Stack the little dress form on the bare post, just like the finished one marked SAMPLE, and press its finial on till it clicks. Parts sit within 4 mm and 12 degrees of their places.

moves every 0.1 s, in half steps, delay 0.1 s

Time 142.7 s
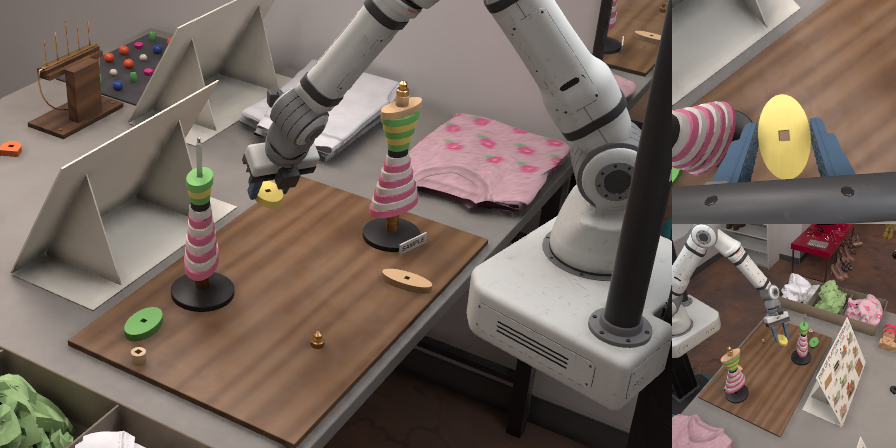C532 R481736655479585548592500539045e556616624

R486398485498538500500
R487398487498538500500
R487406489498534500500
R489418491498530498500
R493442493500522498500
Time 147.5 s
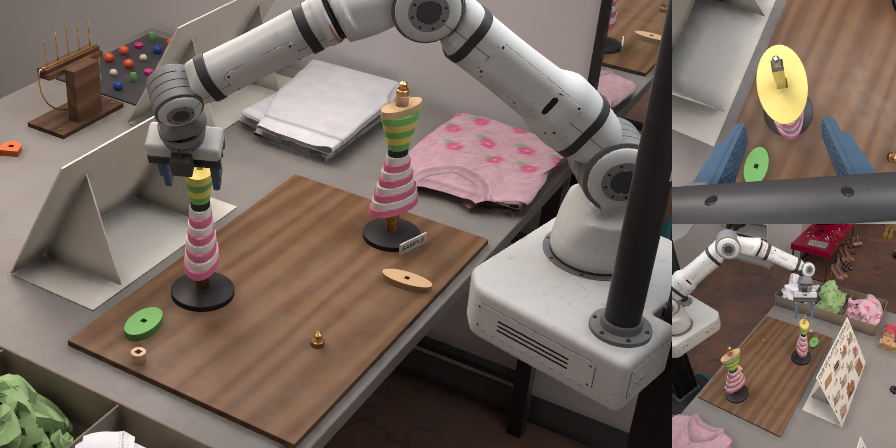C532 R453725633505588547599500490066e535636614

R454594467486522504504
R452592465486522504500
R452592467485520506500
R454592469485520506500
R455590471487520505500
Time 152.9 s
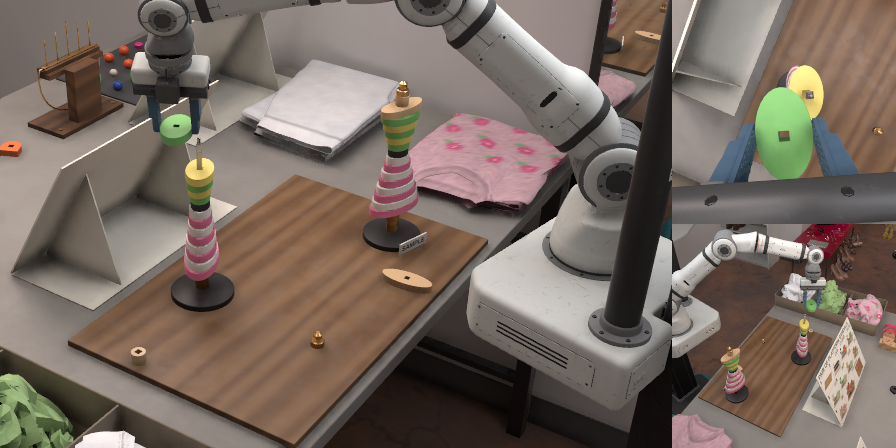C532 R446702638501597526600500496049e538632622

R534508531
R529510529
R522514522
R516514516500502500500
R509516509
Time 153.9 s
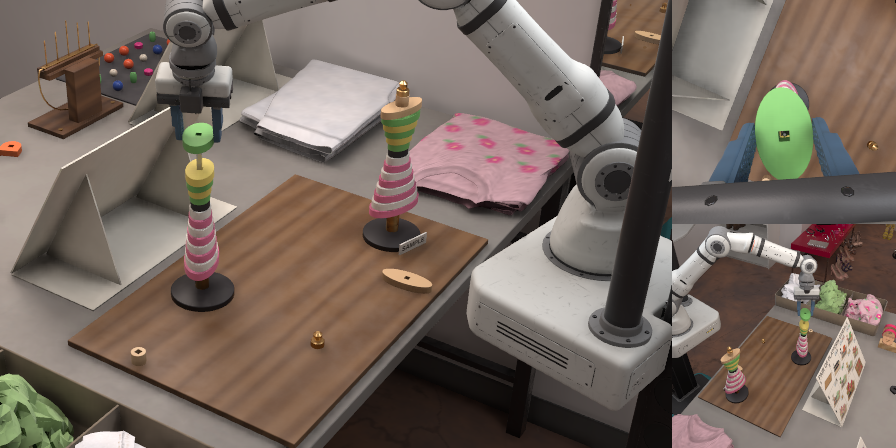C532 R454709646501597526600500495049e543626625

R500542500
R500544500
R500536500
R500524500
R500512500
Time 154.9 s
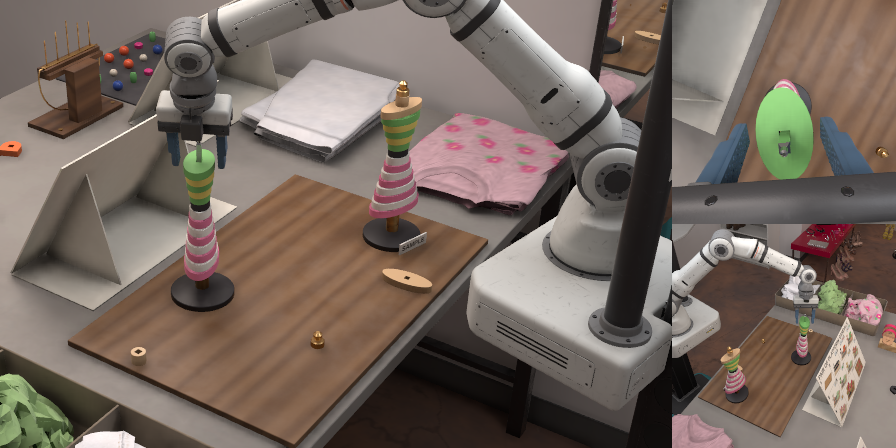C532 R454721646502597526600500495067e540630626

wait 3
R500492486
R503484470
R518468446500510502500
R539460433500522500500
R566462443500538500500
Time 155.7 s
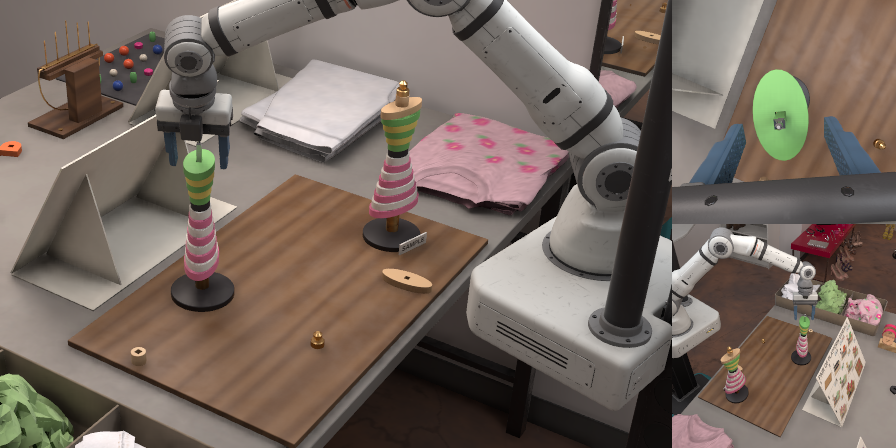C532 R455718640502597526600500493070e542628623

R586476462500548500500
R595498486500554500500
R595518502500554498488
R590540514500554498500
R585556525498556498500
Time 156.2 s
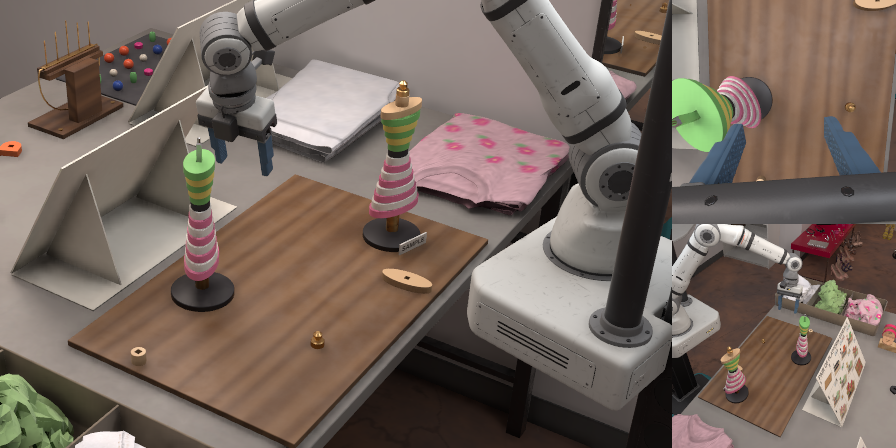C532 R476714632511597524589501454069e554617620

R584566531498556500500
R584570533500554500500
R584570533500554498500
R582568533500554498500
R580564534500554500500
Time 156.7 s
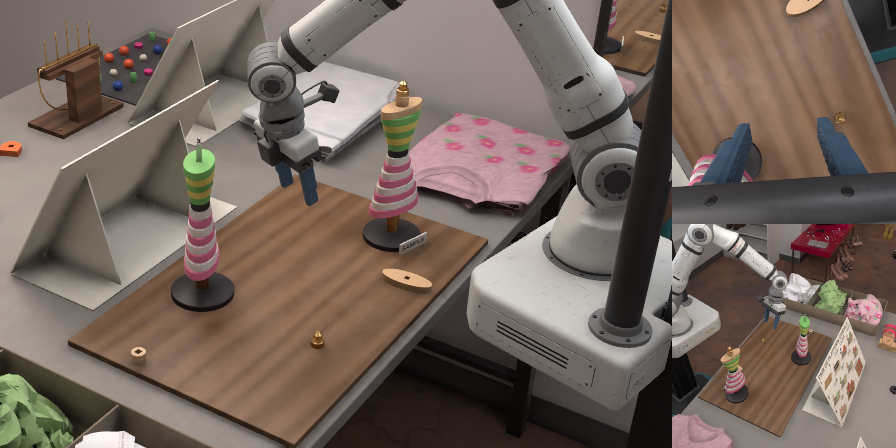C532 R497730639521597515557500418058e558615625

R580562532500554500500
R582562531500554500500
R582566531500554500500
R580568534500554500500
R578568534500554500500
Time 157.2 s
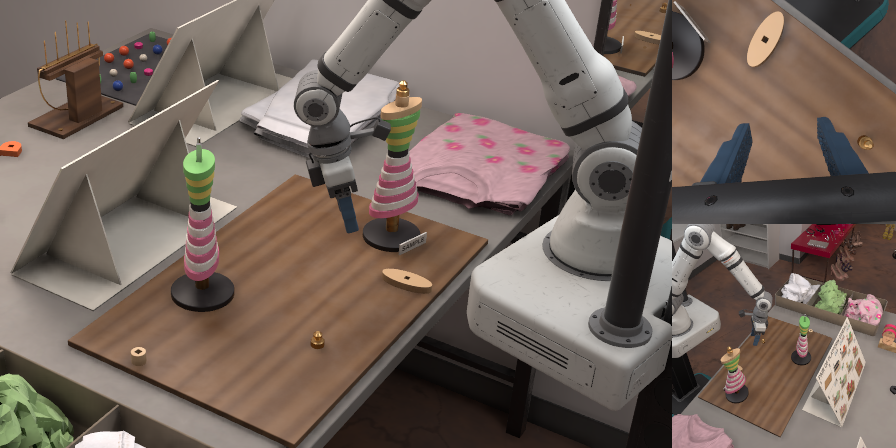C532 R518747647526597503512500401058e558615633

R578568536500554500500
R576568534500552500500
R568564531500546500500
R555560524500540500500
R536546516500526500500
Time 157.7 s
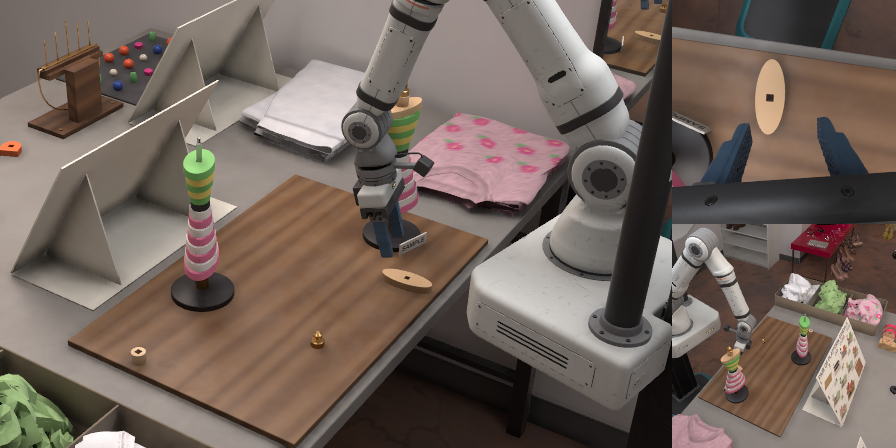C532 R538764656524597491466500406058e555620647

R519532508500512500500
R506516501
hold
hold
hold
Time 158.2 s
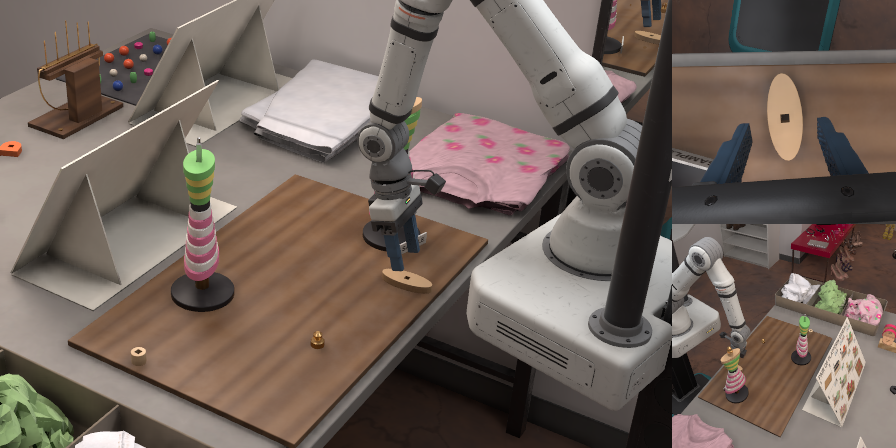C532 R543772658523597488455500411058e553625653

R506512497
R510528495
R510544495
R506548495
R502538498
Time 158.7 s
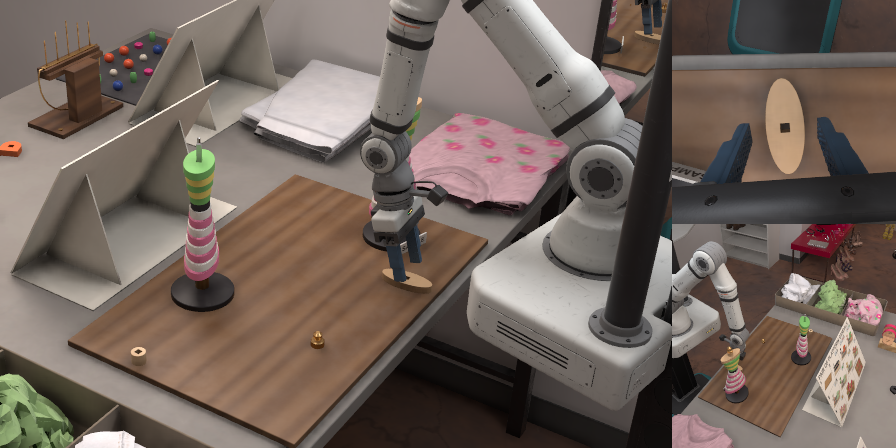C532 R544778657523597488455500411058e549629655

R500520500500502500460
R500510500500502502460
R500506500500500502460
R500504500500500500460
R500500500500500500460
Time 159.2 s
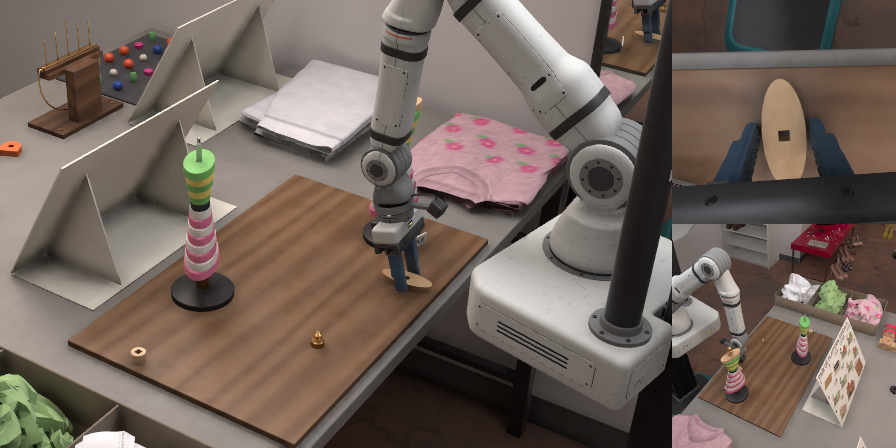C532 R544782657523597488455500411039e546633657

R500500500500500500490
R500500500500500500490
R500500500500500500490
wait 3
R500484500
R496466498500502500500
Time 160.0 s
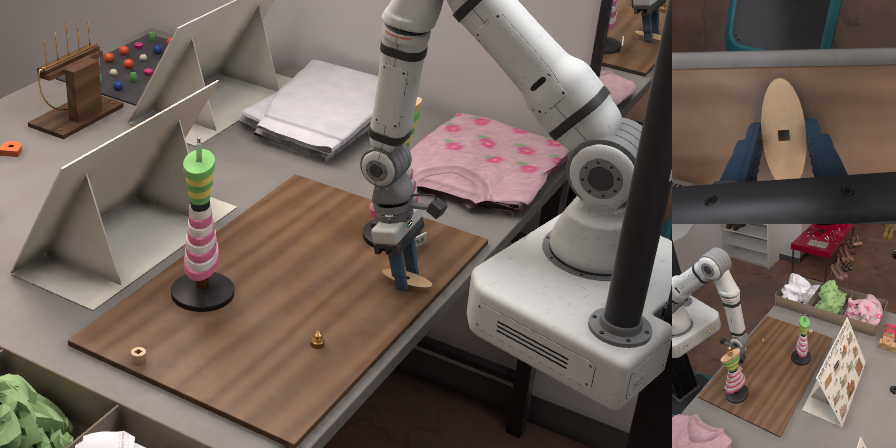C532 R544782657523597488455500411037e545633657

R481442496500508500500
R463424494500516500500
R441418494500522500500
R427420492500528500500
R419424491500532500500
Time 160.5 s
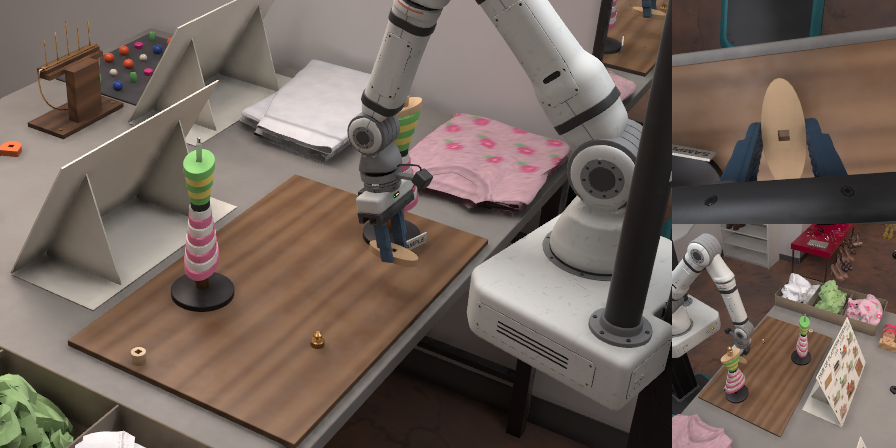C532 R535766656521597486444500417037e554623650

R417426491498534500500
R417428491498534500500
R415428491498534500500
R417426491500534500500
R417424491500534500500
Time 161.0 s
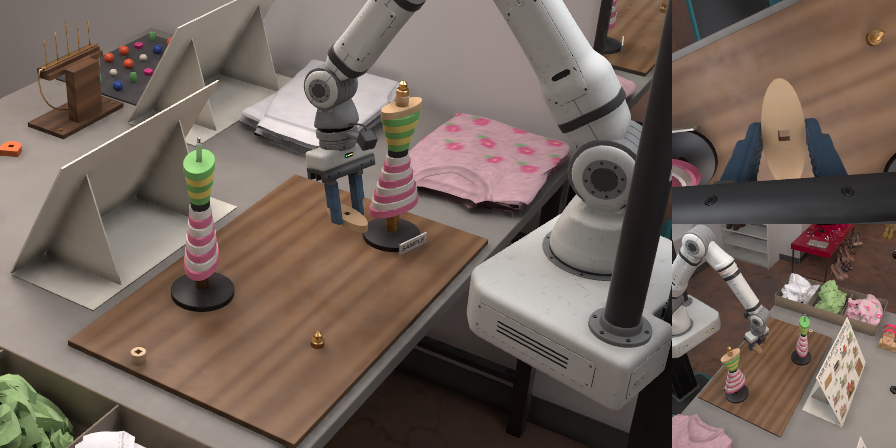C532 R514747654516597480422500438037e558617644

R419424491500532500500
R419426491498532500500
R417426491498534502500
R417426491500534502500
R417426491500534500500
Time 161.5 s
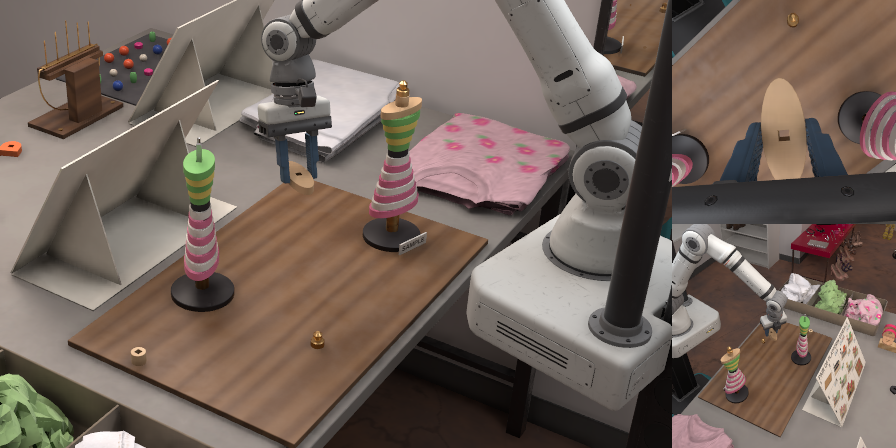C532 R492728652509597476407500463037e559616641

R417428491500534500500
R417428493500534500500
R419426491500532502500
R425434492498530502500
R433444493498526502500
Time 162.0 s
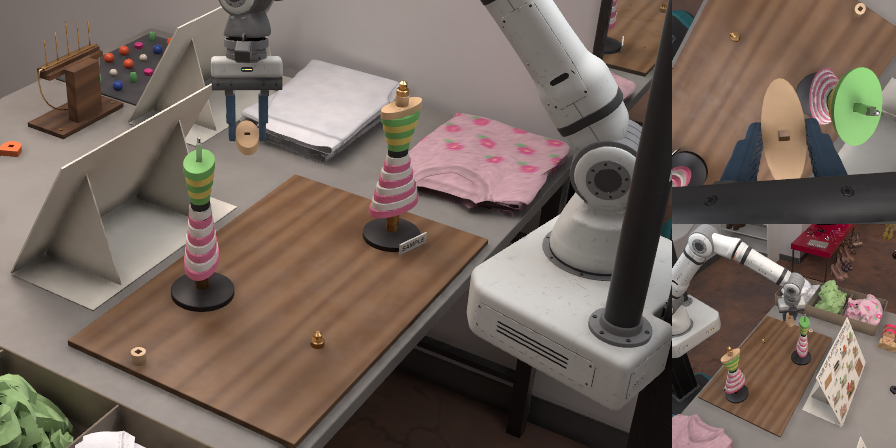C532 R471709649502597475400500492037e554619639

R451462495500518500500
R469476495500510500500
R488488497500506500500
hold
R500500500
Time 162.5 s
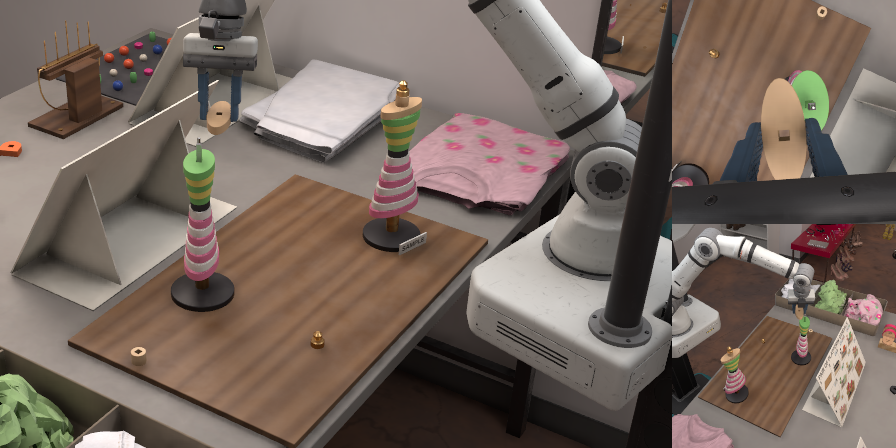C532 R462702648499597474400500504037e550622639

hold
hold
hold
R487500493
R474504487
R468508483
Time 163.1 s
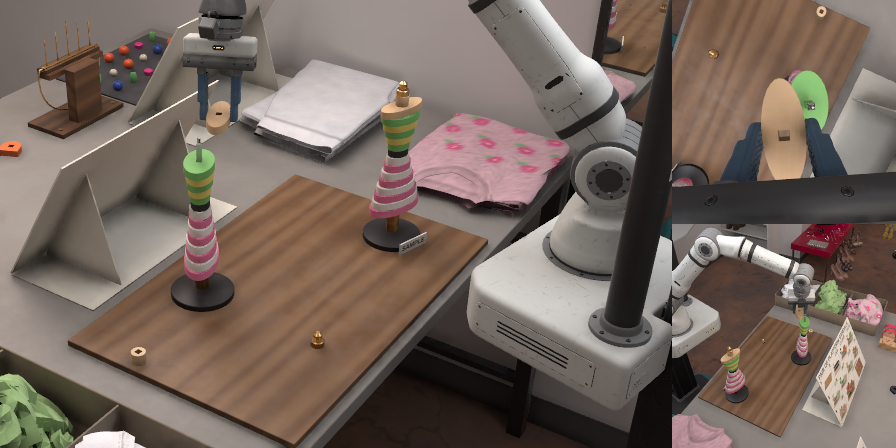C532 R461702648499597474400500504037e549623639

R470512483
R478512486
R485514490
R491516495500500502500
R496516498
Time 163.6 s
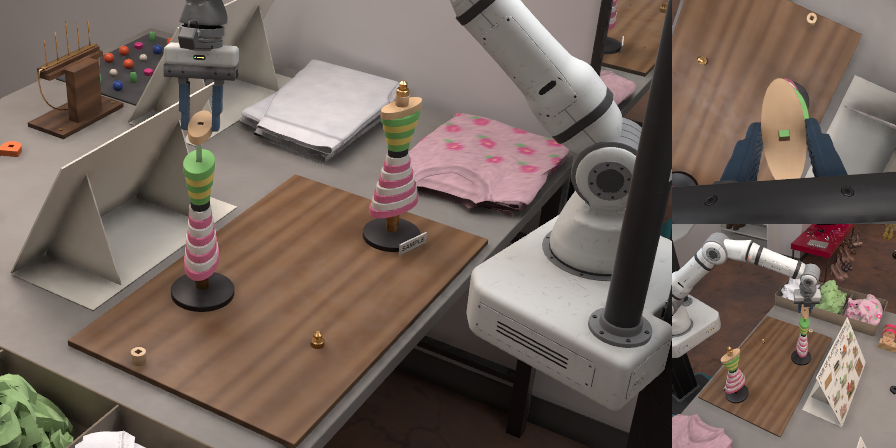C532 R454705644499597474400500504037e544628638

R500518500
R500522500
R500528502
R502530502
R502530500
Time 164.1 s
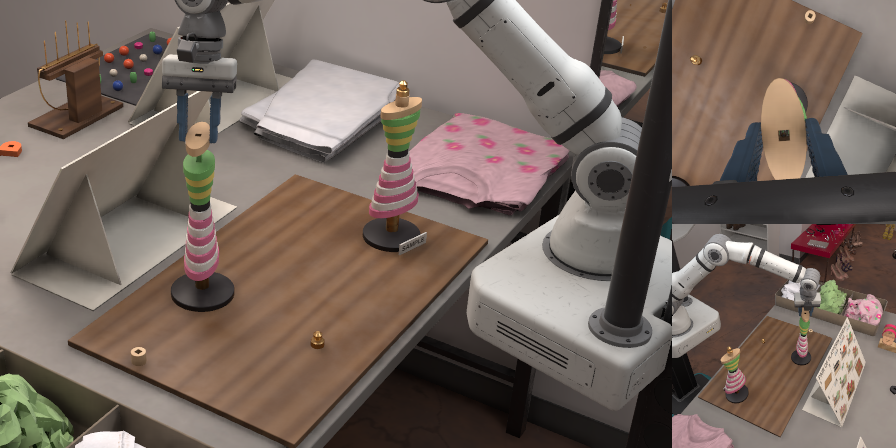C532 R454710644499597474400500504037e543629638

R500528498
R500520500
R500512500
R500506500
R500504500500500500521
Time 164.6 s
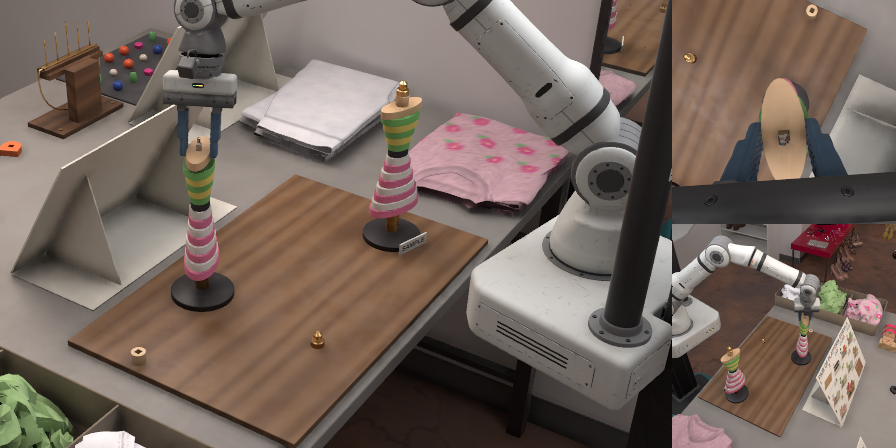C532 R454716644499597474400500504037e541630638

hold
hold
hold
hold
hold
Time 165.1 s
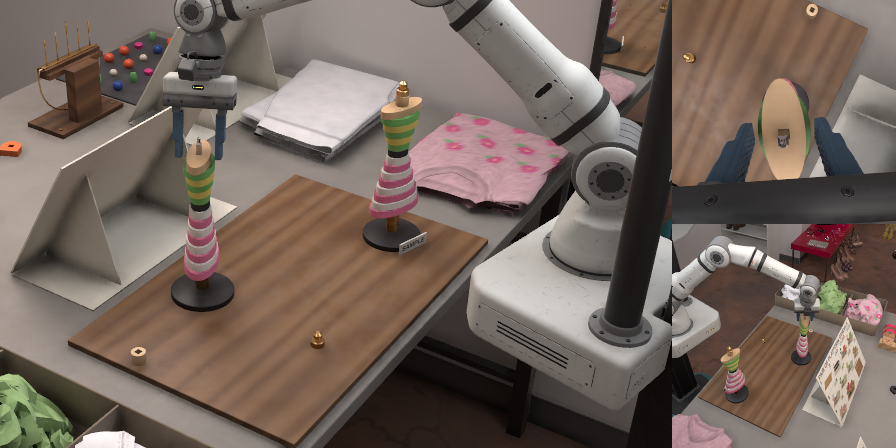C532 R454717644499597474400500504057e541631638

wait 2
R501492512
R502486522
R503486506502498500500
R503494472
R498508430504496500500
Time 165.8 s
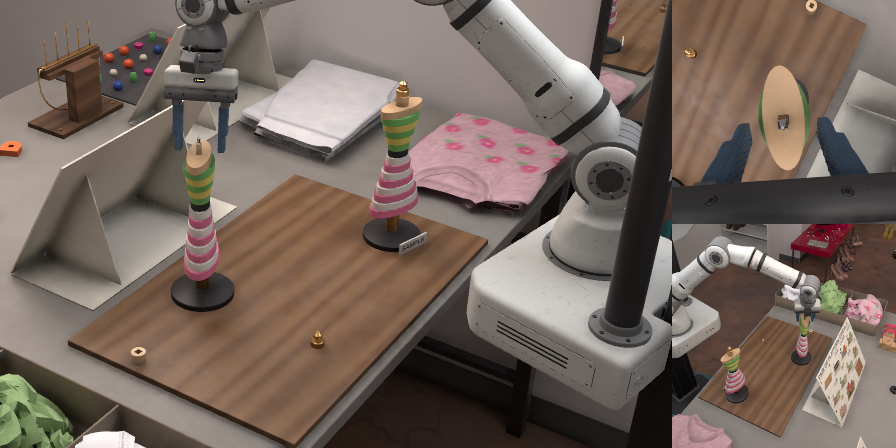C532 R454715647499597475400500504058e542630639

R492522406504496500500
R483532395504496500500
R473540396504494500486
R464550407504492500500
R459562418502492500500
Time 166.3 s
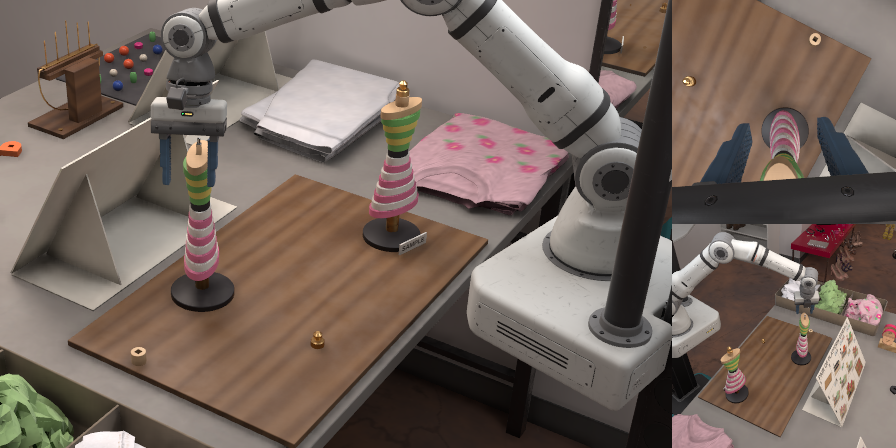C532 R450722622500598479400500499052e537634626

R458578430500494502500
R463588442498494502500
R469596451496494500500
R469600459496494500500
R470604463494494501500
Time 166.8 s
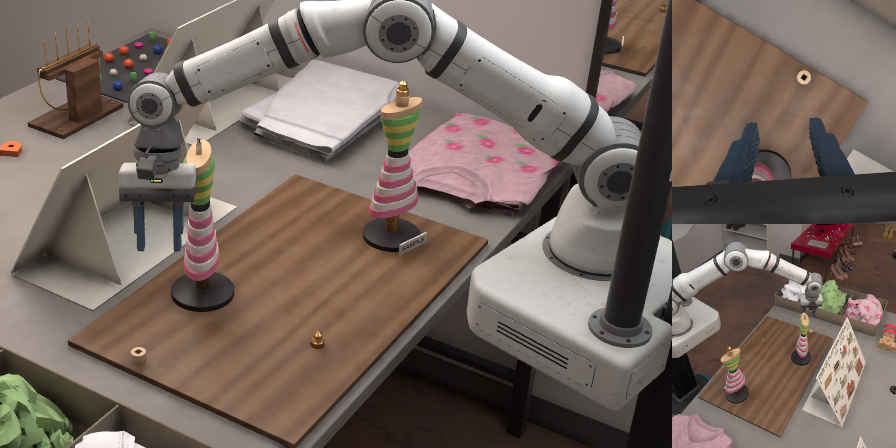C532 R442741607502598479400500494044e527647620

R472602467494494501500
R477594472496494500500
R480582478496496500500
R488560485
R495538492
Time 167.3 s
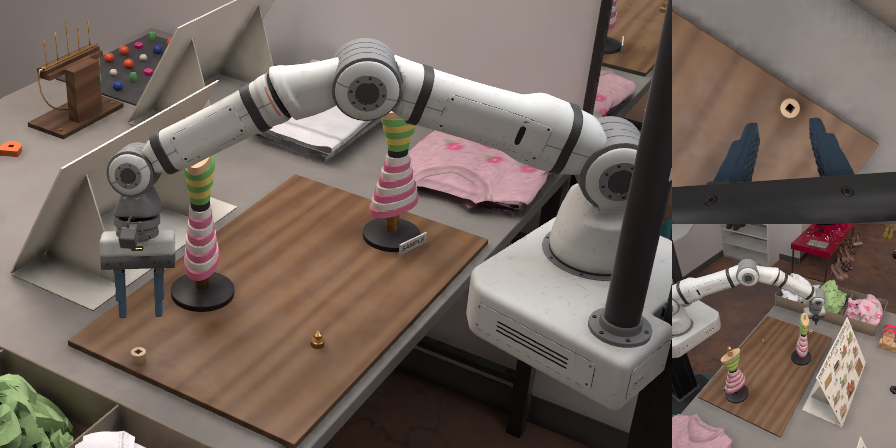C532 R435766599503597475401501489044e518668617

R498516498
hold
hold
hold
hold
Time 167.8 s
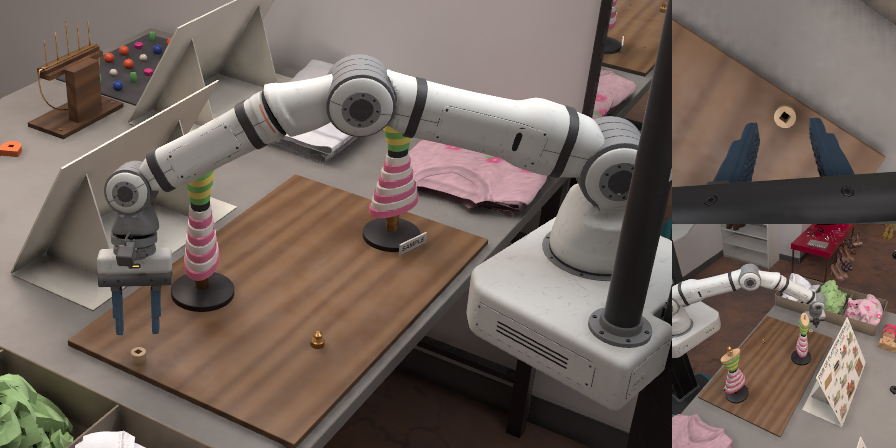C532 R434771598503597474401500489044e516673617

hold
R501514494
R501528488500498500500
R501544488
R499548492
R502540498
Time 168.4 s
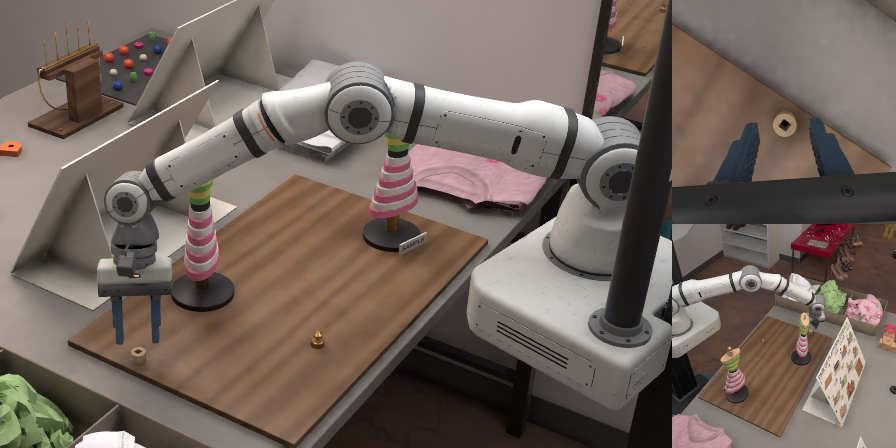C532 R434776596503597474401500488044e516676616

R500522498500500500460
R500510500500500502460
R500506500500500502460
R500502500500500500460
hold
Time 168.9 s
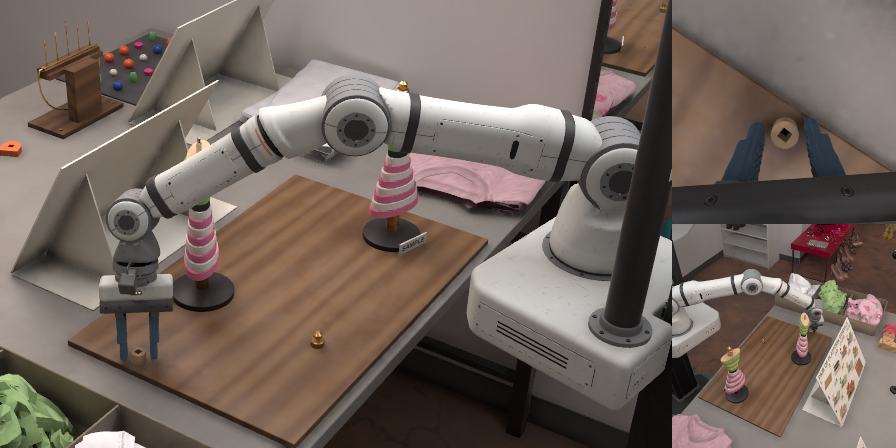C532 R435782596503597474401500488031e515680616

R500500500
hold
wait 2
R500484500
R500464502
R501434512500496500500
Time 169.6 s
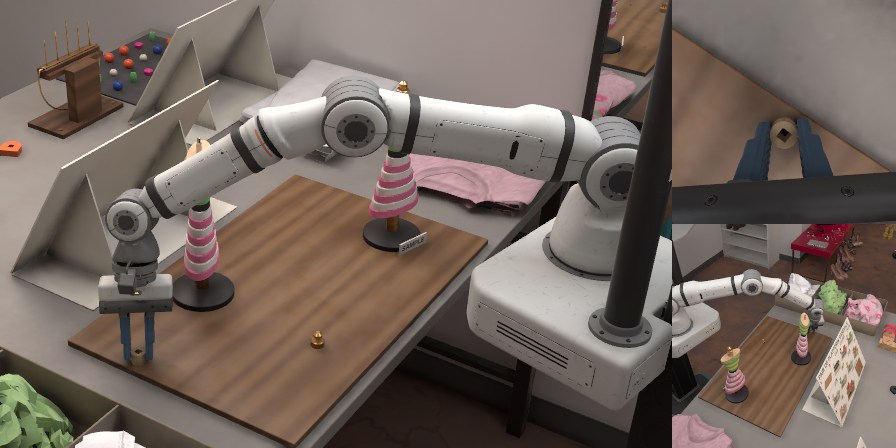C532 R435782596503597474401500488023e515680616

R505410524500490500500
R506396538500484500500
R507394548502480500500
R508398553502478500500
R508398555502478498500
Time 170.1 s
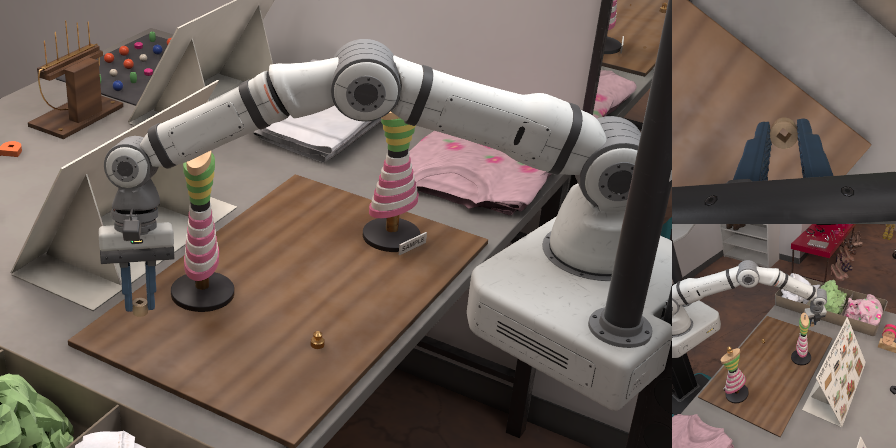C532 R435760603505597475402499478023e518666619

R508396557502478498500
R510396555500478500500
R512398555500480500500
R514398557502480500500
R517402561502480500500
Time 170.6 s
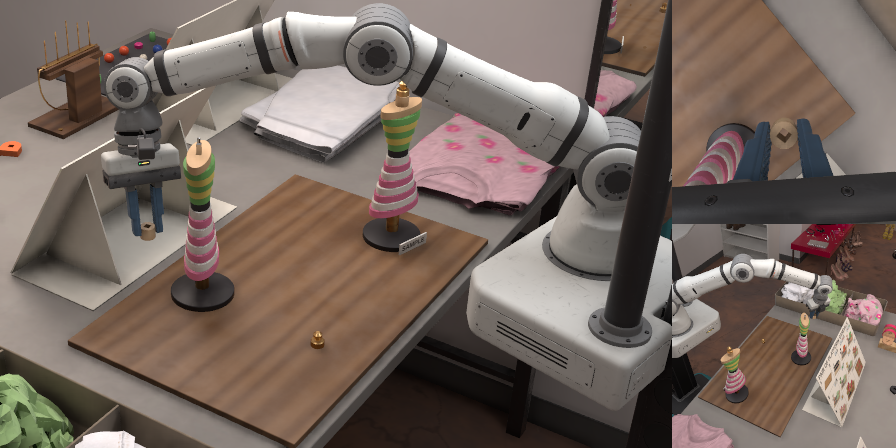C532 R437733617509597477408499460023e523655626

R521404560500480500500
R525406566500480498500
R530412569500480498500
R534430569500480498500
R535448565500484498500
